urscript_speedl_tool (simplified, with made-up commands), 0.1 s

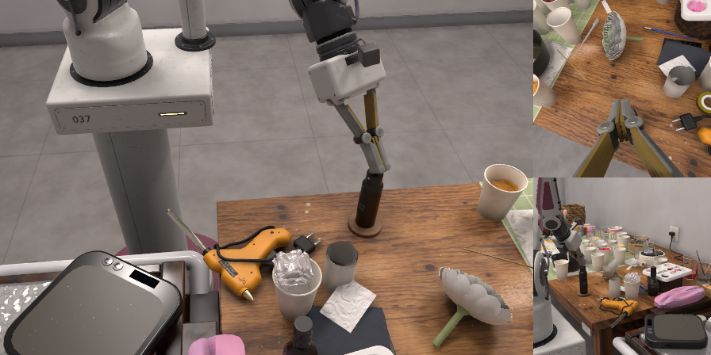R 177 529 587, 36 78 -50, -82 1 -57, 0. Camera 677, 0 69 72, 100 0 0

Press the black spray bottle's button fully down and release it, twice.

speedl(in_tool([0.065, -0.004, -0.074, -0.01, -0.02, 0.00]), a=5)
rq_move(254)
